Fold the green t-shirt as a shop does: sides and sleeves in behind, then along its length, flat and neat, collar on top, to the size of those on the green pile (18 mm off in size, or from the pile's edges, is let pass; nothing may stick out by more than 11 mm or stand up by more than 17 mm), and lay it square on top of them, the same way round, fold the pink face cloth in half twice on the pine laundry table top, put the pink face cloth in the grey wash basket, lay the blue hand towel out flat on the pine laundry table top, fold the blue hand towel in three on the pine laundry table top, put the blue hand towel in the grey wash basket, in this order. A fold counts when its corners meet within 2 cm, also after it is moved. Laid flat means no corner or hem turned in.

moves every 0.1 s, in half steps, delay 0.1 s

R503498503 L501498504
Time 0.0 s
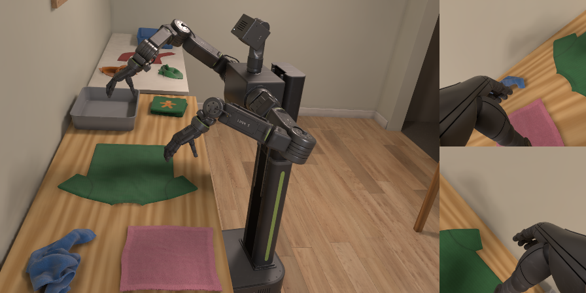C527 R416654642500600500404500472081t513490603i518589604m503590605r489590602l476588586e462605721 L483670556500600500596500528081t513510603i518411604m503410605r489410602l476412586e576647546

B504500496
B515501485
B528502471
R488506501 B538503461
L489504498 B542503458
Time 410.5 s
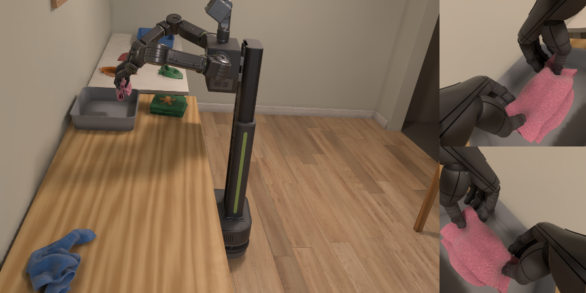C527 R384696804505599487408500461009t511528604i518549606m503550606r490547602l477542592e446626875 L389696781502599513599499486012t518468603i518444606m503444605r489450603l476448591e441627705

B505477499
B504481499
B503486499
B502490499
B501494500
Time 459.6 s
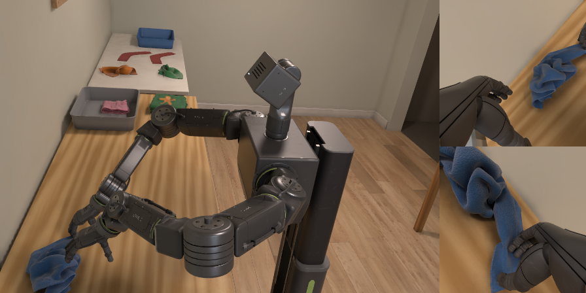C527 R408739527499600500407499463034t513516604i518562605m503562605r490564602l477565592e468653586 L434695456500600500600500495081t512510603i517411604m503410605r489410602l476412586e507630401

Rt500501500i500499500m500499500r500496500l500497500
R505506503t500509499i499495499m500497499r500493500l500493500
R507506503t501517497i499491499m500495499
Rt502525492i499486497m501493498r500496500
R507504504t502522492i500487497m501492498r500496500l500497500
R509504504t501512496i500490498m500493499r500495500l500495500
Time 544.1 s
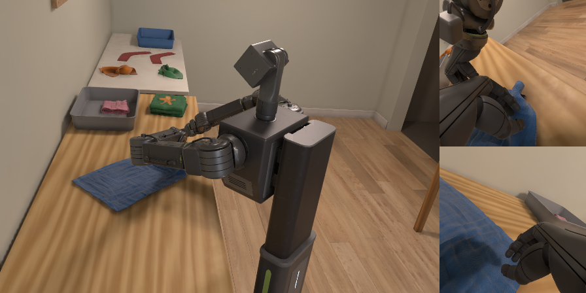C527 R465728675474595486413483547008t513531603i518551605m504553605r490554602l476555591e563654664 L485729646517599500500500400012t512473604i518448605m504448605r490448602l476446592e453666553

R491532496 L510530506502500500500
R497532495 L507530503
R499534494 L506530501
R499530494 L504530499500500500500
R501520496 L501520498
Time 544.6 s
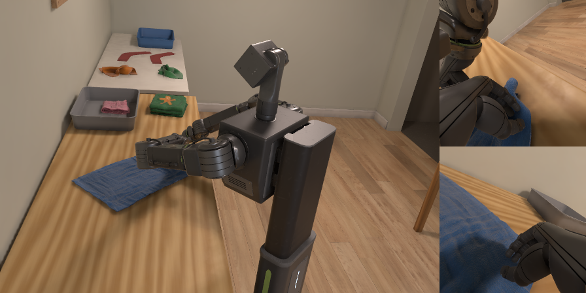C527 R463736675473595485413482547014t512526604i518553605m504553605r490554602l477555591e559660663 L487737648517599500500500400013t512473604i518448605m504448605r490448602l476446592e457671555

hold
R501500498
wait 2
L501500496
L501502496m500501500
L501504498
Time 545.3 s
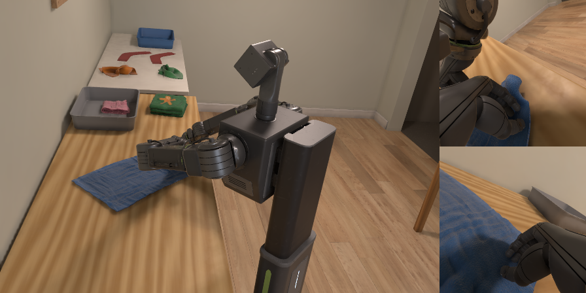C527 R463738675473595485413482547014t512526604i518553605m504553605r490554602l477555591e559662662 L487739648517599500500500400013t512473604i518448605m504448605r490448602l476446592e458673556

L501506498
Lm499500501
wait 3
Lm500499501
hold
Lr499500501
hold
Lm500498501
Lr500499500
Lt501500501
R501500498
R501502498
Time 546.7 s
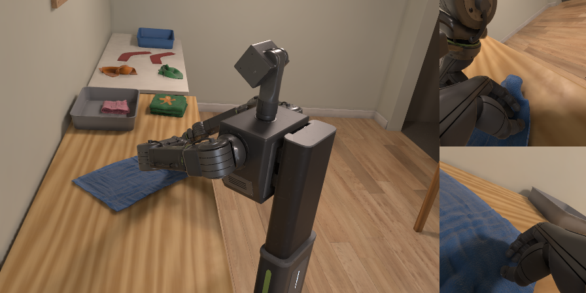C527 R463738675473595485413482547014t512526604i518553605m504553605r490554602l477555591e559662662 L487739648517599500499501400012t513473605i518448605m503449605r489448602l476446592e459673556

hold
R499502496
R499502496 Lm500498502
R498504499
R497504503 Lt500500499m500497502
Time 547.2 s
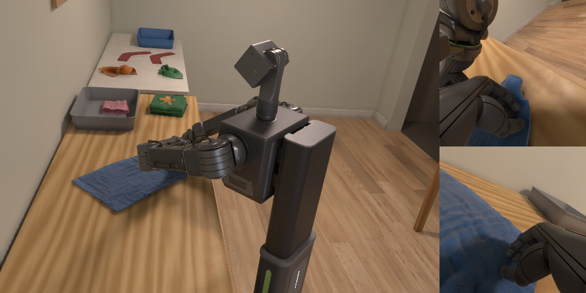C527 R463739675473595485413482547014t513526604i518553605m504553605r490554602l477555591e558663662 L487739648517599500499500400012t513473605i518448605m503449605r489448602l476446592e459673556

R494502508
R492502510 Lt500501499
R490502511t499499501 Lm500497501r501499500
R492502510
R493502512
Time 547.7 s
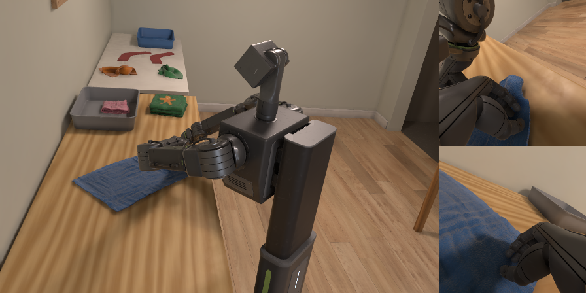C527 R461739677473595485413482547014t514526604i518553605m504553605r490554602l477555591e555661661 L487739648517599500500501400012t513473604i518448605m503449605r490448602l476446592e459673556

R493502512
R493502512t497499500 Lt500500501
R490502511t497498500 Lr499500501
R490502511t496498500
R490502511
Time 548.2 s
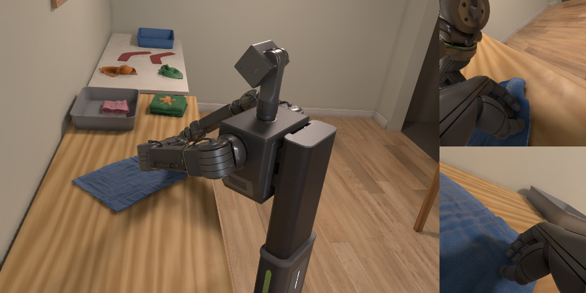C527 R459739680473595485413482547014t514526605i518553605m504553605r490554602l477555591e550658660 L487739648517599500500501400012t513473605i518448605m503448605r490447602l476446592e459673556

R493500512
R493502512 Lt500501500
R493502512t497499499
R492502510
R492500510 Lr500500499
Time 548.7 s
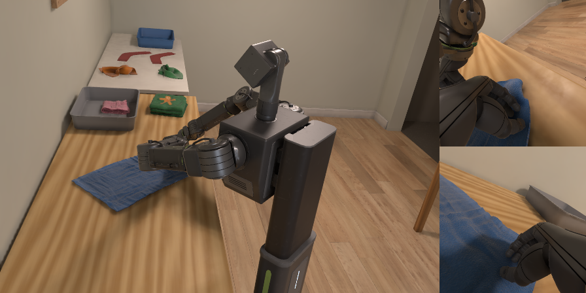C527 R457739683473595485413482547015t513525604i518553605m504553605r490554602l477555591e543654658 L487739648517599500500501400012t513473605i518448605m503448605r489448603l476446592e459673556

R493500512t497500500
R493500512t500504500i500499500m500499500r500495500l500495500
R492502510t501511498i500496499m500497499r500494500l500494500
R494502508t502517495i500492498m500495498 Lm500496502
R495500503t501513495r500496500l501496500 Lt499501500r500501500
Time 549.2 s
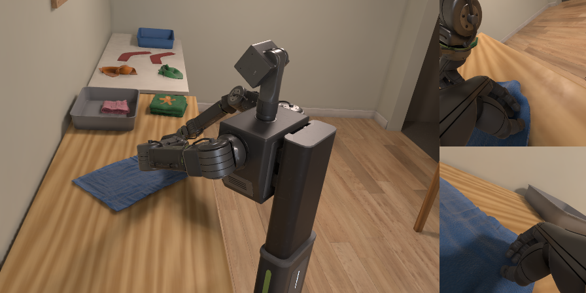C527 R455739685473595485413482547009t513529604i518550604m504551605r490549602l476551591e538653656 L487739648517599500500501400012t513473605i518448605m503449605r489447602l476446592e459673556

Rt500504499i500498500m500498500
Rt499489504i500506502m500505502r499507500l500504500
Rr499509500l500506500
R501500498m500504501r499510500l500506500
R501500498t500494501r500507500
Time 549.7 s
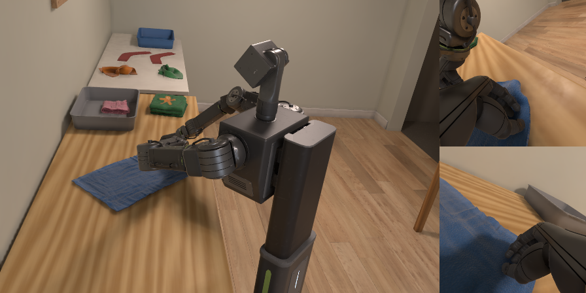C527 R455739686473595485413482547009t513530604i518552605m504552605r489552602l477553592e537653655 L487739648517599500500500400012t513473604i518448605m504449605r489447602l476446592e459673556

Rr500501500
Rt499494501r500498500
R501492498t499493501i500502500m500501500r500498500l500501500 Lr500501501
R501476496e508486506
R503462497t499492500i500503500m500503500r500502500l500503500e515474511
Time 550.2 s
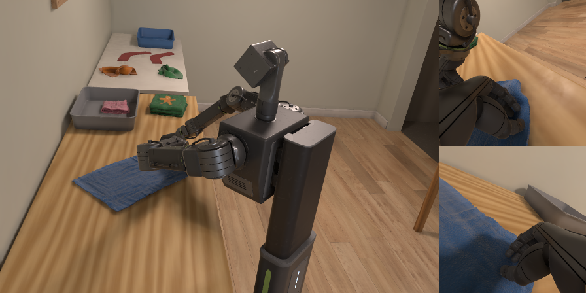C527 R455738686473595485413482547016t513525605i518553606m504553605r489554602l477555592e537653655 L487739648517599500500500400012t513473604i518448605m504449605r489448602l476446592e459673556

R505458497t500497500 Lr501501500
R514462497502498500500i500503500m500503500r500503500l500503500
R526464498t500501500 Lm499495502
R543464500504496501500t500500499i500502500m500503500r500502500l500503500
R562464502506496501500m500502500
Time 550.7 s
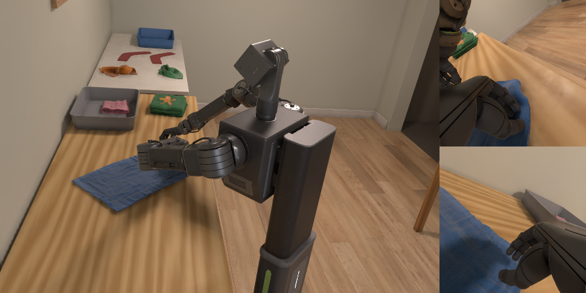C527 R458730686473595486413482546024t512521605i518557606m504557605r489557602l477559592e542647658 L487739648517599500500501400013t512473604i518448605m503448605r490449603l476446592e459673556

R581466503509494502500t500498500i500502500m500502500r500502500l500503500
R593470503511492502500 Lr499499499
R599476501511490502500t500497501i500503500m500503500r500503500l500502500
R597482500511490502500t500498500l500502500
R589490493511492502500t500497500i500503500m500503500r500503500l500503500 Lt501500500
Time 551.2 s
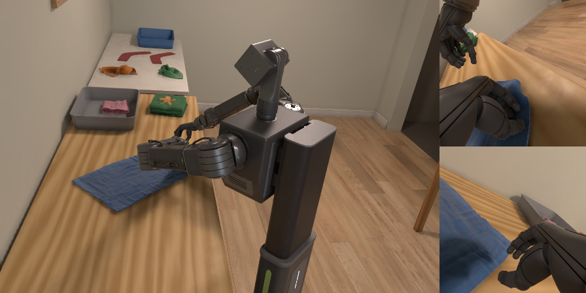C527 R477723688472596493411477540029t512518605i518560606m504560605r489560602l477562592e566643665 L487739648517599500500500400013t512473604i518448605m503448605r489448602l476446592e459673556

R581498487511492502500m500502500
R575504476511492502500t500497500i500503500m500503500r500503500l500503500 Lr500500501
R570508467511490502500e586530488
R565510460512490499500t500497500i500503500m500503500r500503500l500503500e584538482
R560510457510492500500e575534480 Lm500495503
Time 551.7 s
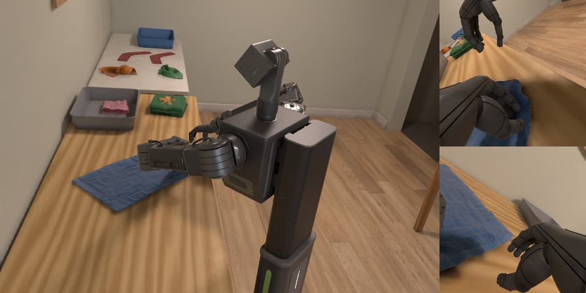C527 R494723684471596500409473531036t512515605i518564606m503564606r489564602l477566592e588647665 L487739648517599500500500400012t513473604i518448605m503448605r489448602l476446592e459673556

R553512456511492502500t501497500i500503500m500502500r500503500l500502500
R548514458509492502500i500502500
R544514459509494502500t500498500i500502500m500502500r500502500l500502500 Lm500495502
R540516462508494500500
R531514468506496501500t500499500
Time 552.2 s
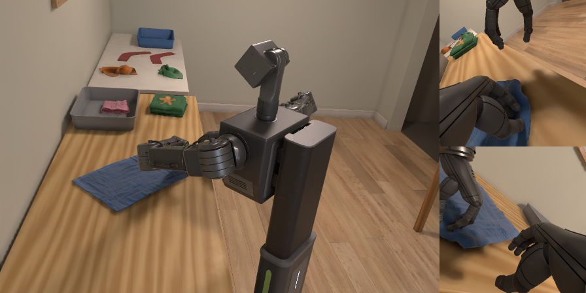C527 R506726675471595506408470524043t513512605i518567606m503567606r489568602l477569592e603654660 L487739648517599500500501400012t513473604i518448605m503448605r489448602l476446592e459673556

Lm500495502
Lr501499500
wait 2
Lr500499500
hold
L501502496t499500501
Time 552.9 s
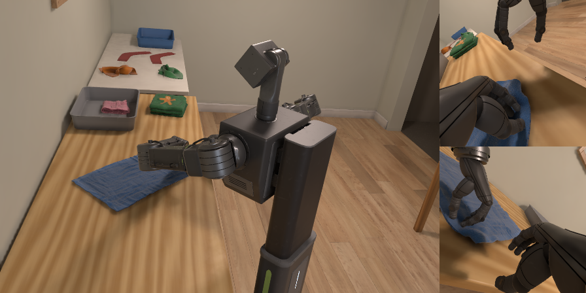C527 R509727672470595507407469522044t513511605i518567606m503568606r489568602l477570592e607655658 L487739648517599500500501400012t513473604i518448605m504448605r490448602l476446592e459673556

L501496496r499500500
L499490496
L500486498
L501482498m500498501
L501482498t500500499m500502499
L503482497500500502500m500504498
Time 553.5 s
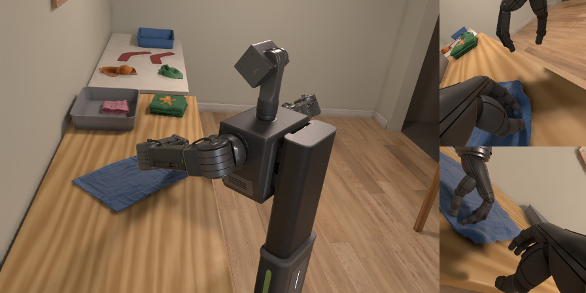C527 R509727672470595507407469522044t513511605i518567606m503568606r489568602l477570592e608655658 L487737648517599500500500400015t512473605i518448605m503444607r489447602l476446592e458672555

L504482501501500504500
L511482504500500508500
L516482508500500510500
L521484511501500512500
L524484513499500515500
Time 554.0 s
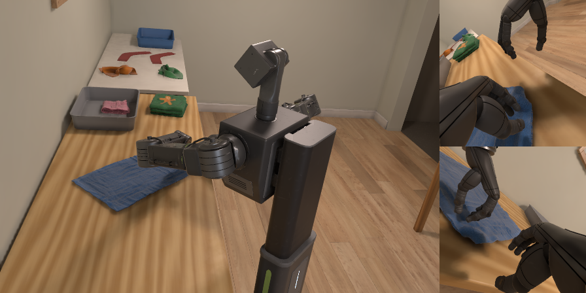C527 R509727672470595507407469522044t513511605i518567606m503568606r489568602l477570592e608655658 L488733649513599500500500400013t512473604i518448605m503448605r489447602l476446592e458670557

L524488515499500515500e526502523
L525492517500500510500e531510526
L525496521500500508500e534516521
L526498523500502508500e539518524
L524500523e540520521
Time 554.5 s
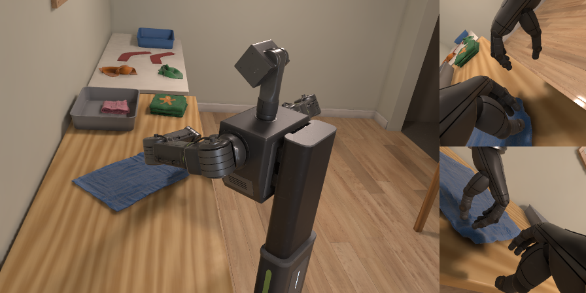C527 R509727672470595507407469522044t513511605i518567606m503568606r489568602l477570592e608655658 L493731653504600500500500400013t512473604i518448605m503448605r489447602l476446592e463670561

L519500520501500506500e535518518
L511506514e529518512
L502512508e522520505
L490518500e515518501
L485512497
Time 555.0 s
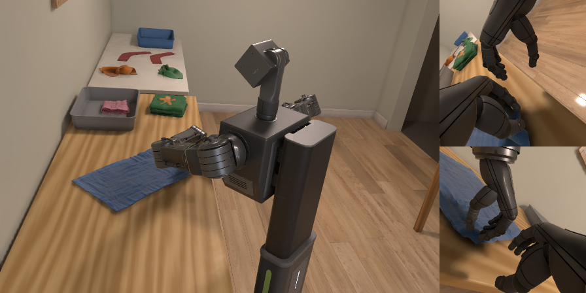C527 R509727672470595507407469522044t513511605i518567606m503568606r489568602l477570592e608655658 L496732658500600500499500400013t512473604i518448605m503448605r489447602l476446592e470674565

L479508497
L476502495
L474502496
L476502495
L479506497
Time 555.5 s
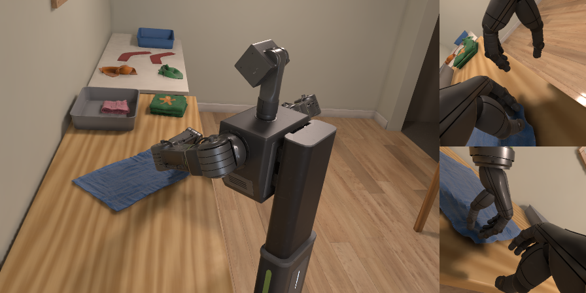C527 R509727672470595507407469522044t513511605i518567606m503568606r489568602l477570592e607655658 L492735658500600500499500400013t512473604i518448605m503448605r489447602l476446592e470676563

L483508496
L487510497
L491512496
L493512496
L495512495
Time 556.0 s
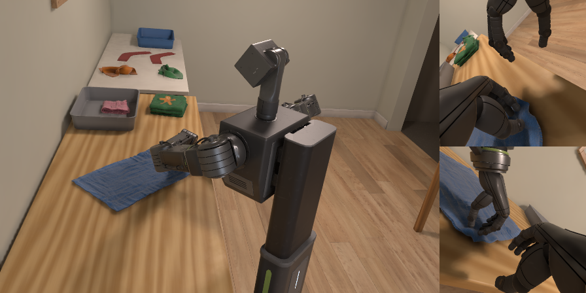C527 R509727672470595507407469522044t513511605i518567606m503568606r489568602l477570592e608655658 L488737657500600500499500400013t512473604i518448605m503448605r489447602l476446592e469676563

L497510497
hold
hold
hold
hold
Lt501500500
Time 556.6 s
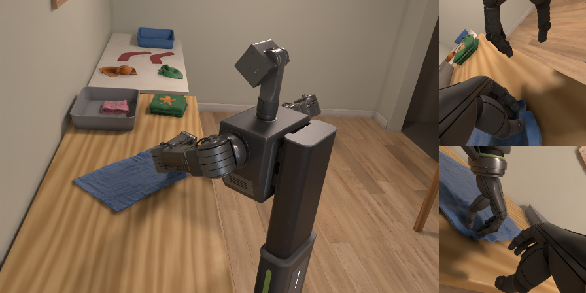C527 R509727672470595507407469522044t513511605i518567606m503568606r489568602l477570592e607655658 L487739657500600500499500400013t512473604i518449605m503448605r489447602l476446592e470677563

L503502497
L508500498
L512500499
L516500500
L516502500m500501500
L516500500
L516500500
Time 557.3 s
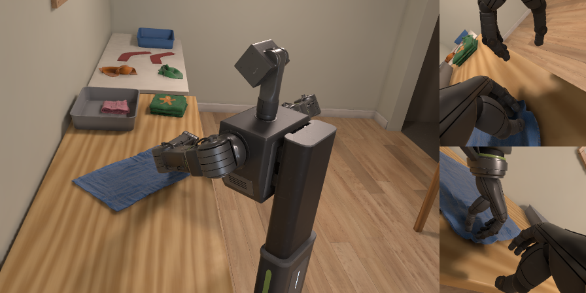C527 R509727672470595507407469522044t513511605i518567606m503568606r489568602l477570592e607655658 L489739658500600500499500400012t513473604i518449605m503448605r489447602l476446592e471677563

L516500500t500499500
L516500500
L516500500i500498500m500499500
L516502500
L516502500
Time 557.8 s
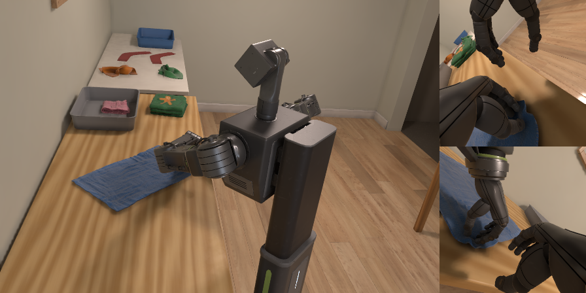C527 R509727672470595507407469522044t513511605i518567606m503568606r489568602l477570592e607655658 L493739659500600500499500400012t512473604i518449605m503449605r489447602l476446592e473678564

L516500500t501500500
L516500500
L516500500
L516502500
L514502499i501499501
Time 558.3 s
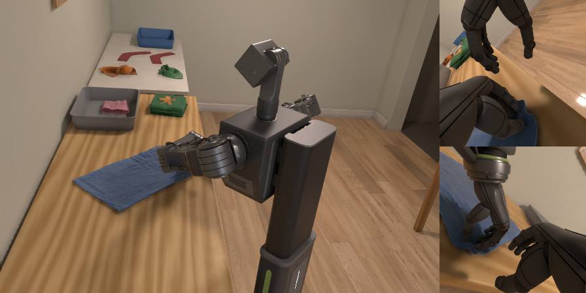C527 R509727672470595507407469522044t513511605i518567606m503568606r489568602l477570592e607655658 L496739659500600500499500400012t512473604i517448605m503448605r489447602l476446592e475678566

hold
L505500497t502500501m500499501
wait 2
Lt502500500
Li500498500
hold
L501496498t501502499i499497500m500499500r500499500
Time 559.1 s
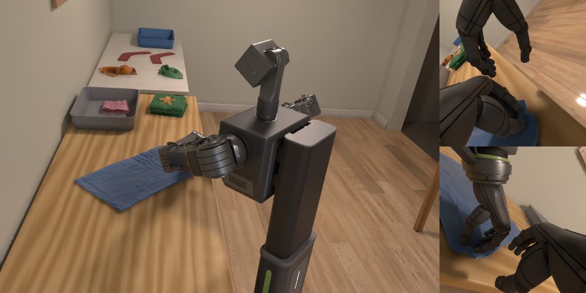C527 R509727672470595507407469522044t513511605i518567606m503568606r489568602l477570592e607655658 L498739660500600500499500400012t513473605i518448605m503448606r489447602l476446592e476678566

L501486496i499497501
L501476496t501505500i499495501m500496500r500497500l501497500
L501468496t500503500i500497500m500497499
L497466495t499503500m500497499r500497500l500496500
L492466492m500499500l500498500
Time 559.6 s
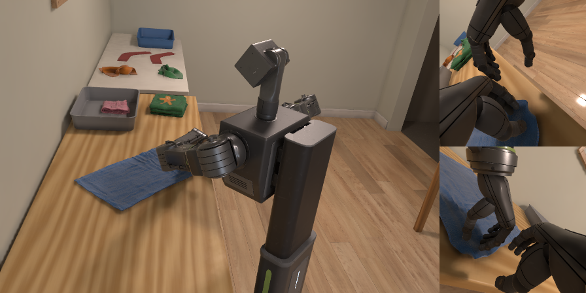C527 R509727672470595507407469522044t513511605i518567606m503568606r489568602l477570592e608655658 L498735660500600500499500400020t514476604i517444606m503445605r489445602l477443592e474677566

L484468483t499502500i500499500m500498500r500498500l500498500
L476470477
L467474473
L464480469l500499500
L464486469
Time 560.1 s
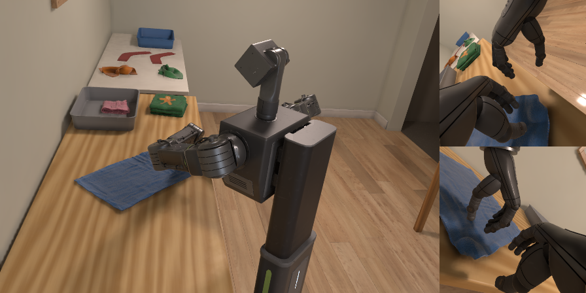C527 R509727672470595507407469522044t513511605i518567606m503568606r489568602l477570592e607655658 L493728656500600500499500400023t513478604i517443605m503443605r489442602l477441592e468675563

L466492469
L474494475
hold
hold
hold
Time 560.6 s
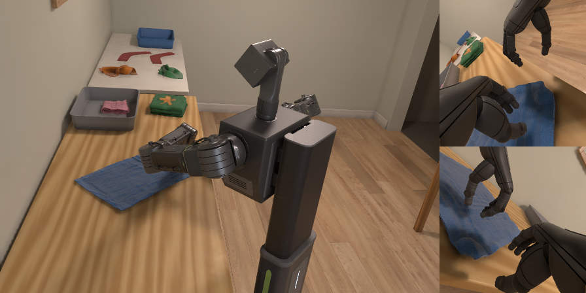C527 R509727672470595507407469522044t513511605i518567606m503568606r489568602l477570592e608655658 L487727651500600500499500400023t513478604i517443605m503443605r489442602l477440592e461674557

R511498504 L499506506t500499500i500501500m500501500r500501500l500501500
R521496511500502498500 L500516516t500495499i500503499r500503500l500503500
R531496519499504496500 L502524524t500498500i500503500r500502500l500502500
R539496526499506496500e520490491 L502528524t500496499i500502499r500503500l500503500
R544496529499508496500 L501530520500500502500t501489497i500506498m500503499e531502526
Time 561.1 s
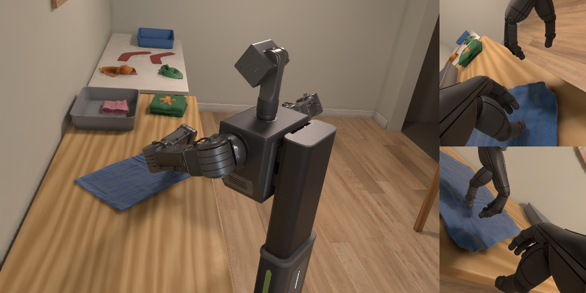C527 R512727675472596507407471524044t513511605i518567606m503568606r489568602l477570592e609654657 L487730655501600500499500400019t513476604i517445605m503444605r489445602l477442592e464675559

R548498530499508494500 L501530514t500499500i500502500m500504500l500502500
R547496526499506494500 L500526508t500497500i500502500m500501500
R544498522501506494500 L501524504t499505502i500497501m500500501l500501500
R541498519501506496500 L500520500t500498500i500501500m500501500
R534500514 L502514500500500500500t501488496i500506498m500504499
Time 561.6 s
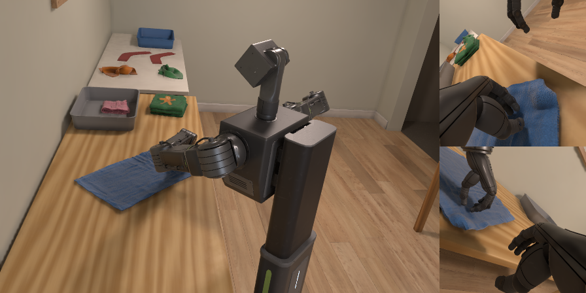C527 R523727682476597508408475529044t513511605i518567606m503568606r489568602l477570592e615650655 L487737658500600500499500400013t513472604i517448605m503446605r489446602l477445592e469676563

R520500508500502498500 L500508498t500499500i501500500m500501500
Lt499505501i500498501
R501498498 L499500496
hold
Lt500502501
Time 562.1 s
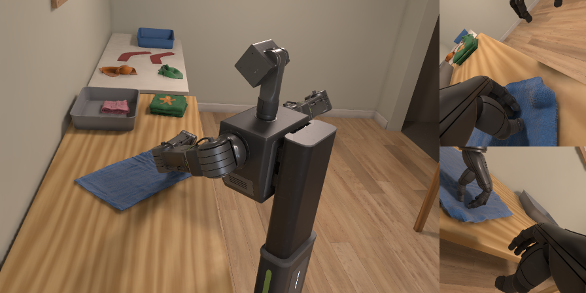C527 R527727684477597508408476530044t513511605i518567606m503568606r489568602l477570592e617648654 L487739658500600499499499400013t512473604i517448605m503447605r489446602l477445592e471677563

hold
hold
hold
R499500494
hold
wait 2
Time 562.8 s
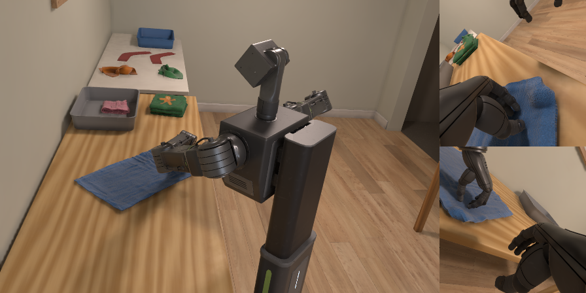C527 R526727684477597508408476530044t513511605i518567606m503568606r489568602l477570592e617648654 L487739658500600499499499400014t512474605i517447605m503447605r489446602l477445592e471677563

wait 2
L501500498
L501502498
L501502498
L508502500
L515502503
L519502504
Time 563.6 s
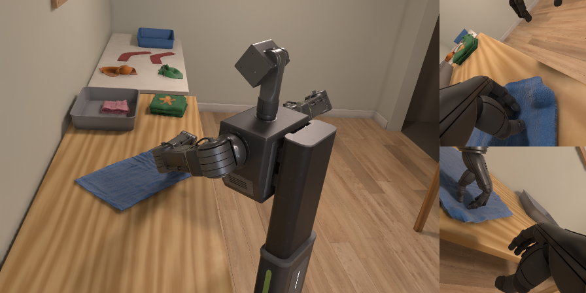C527 R526727684477597508408476530044t513511605i518567606m503568606r489568602l477570592e617648654 L487739658500600499499499400014t512474605i517448605m503447605r489446602l477445592e471677564

L522502505t501500500
L524502505m500500501
L524500505t502500500i501499501
L524500505
L524502505i501498500
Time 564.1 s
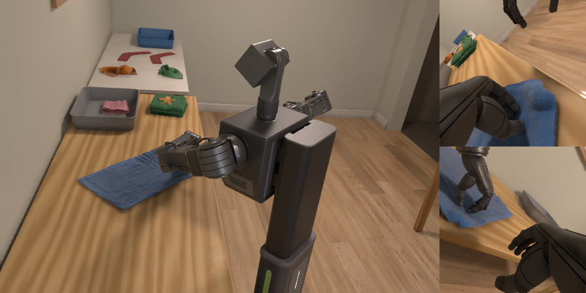C527 R526727684477597508408476530044t513511605i518567606m503568606r489568602l477570592e617649654 L492739660500600499499499400014t512474605i517448605m503448605r489446602l477445592e474677565

L522502505
L522502505m500499500
L524500505t502500499
L523500503m500498500
L524502505m500498501
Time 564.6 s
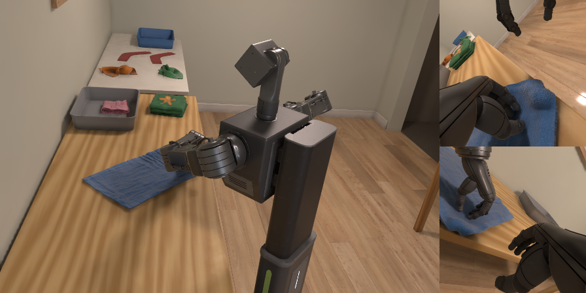C527 R526727684477597508408476530044t513511605i518567606m503568606r489568602l477570592e617649654 L496739662500600499499499400014t512474604i518447605m503448605r489446602l477445592e478677567

L524502505t501500500m500499500r500502500l500502500
L522500505t500494499i499502500m500502500r500506500l500505500
L521500503t501486496i499506498m500504499l500505500
L517500502t502480493i499510497m500505498
L508502498t501487496i500507498l500502500
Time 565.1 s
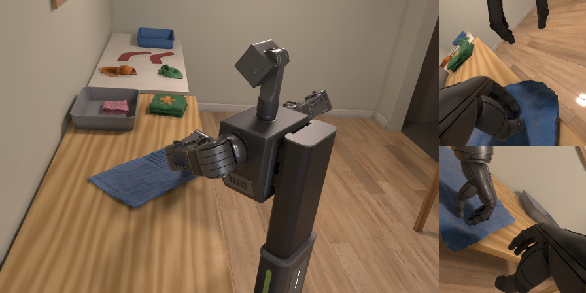C527 R526727684477597508408476530044t513511605i518567606m503568606r489568602l477570592e617649654 L501739663500600499499499400008t513470603i517449605m503450604r489451602l477449592e482677569

Lt500498500i500502500m500501500r500501500l500502500
Lt500503502i500501500r500502500l500502500
Lt500504502i500500501m500499501l500502500
Lt499505502m500500501r500502500l500502500
Lt499505502i500499501r500502500
hold
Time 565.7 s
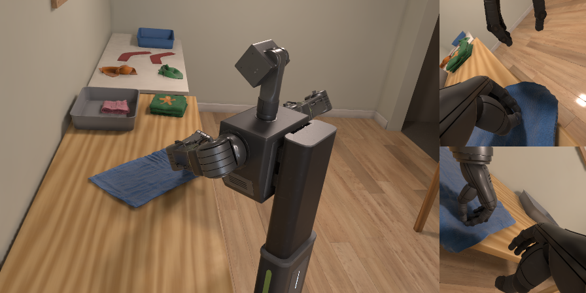C527 R526727684477597508408476530044t513511605i518567606m503568606r489568602l477570592e617648654 L502739663500600500499500400000t513465602i517453604m503453604r489454602l477453592e482678570

L501496498t500504501i500498500m500499501r500499500l500499500
L501490496t500506501i500496501m500496501r500495500l500495500
L499484496t499509501i500493501m500494501r500491500l500491500
L499476494t499506501i500496501m500496501r500493500l500494500
L495466489t500508501i500493500m500493500r500491500l500493500
L490460482t500503501i500498500m500497500r500497500l500497500
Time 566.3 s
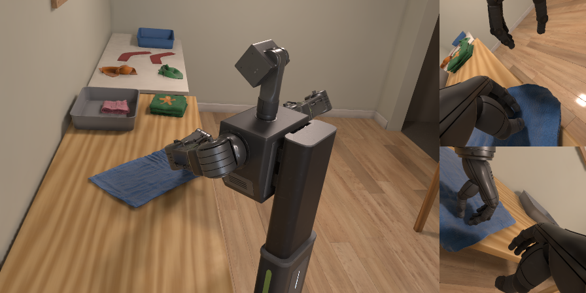C527 R526727684477597508408476530044t513511605i518567606m503568606r489568602l477570592e617649654 L502737663500600499499499400013t513473604i517448605m503448605r489448602l477446592e481677569

L482462477t500507500i500493500m500493500r500493500l500493500
L473470473500498500500t500502500i500498500m500499500r500499500l500497500
L464476469500494500500t500506500i500493500m500494500r500494500l500493500
L453478466500490500500t500502500i500499500m500499500r500499500l500498500
L437480459500484500500t500507500i500494500m500493500r500493500l500494500
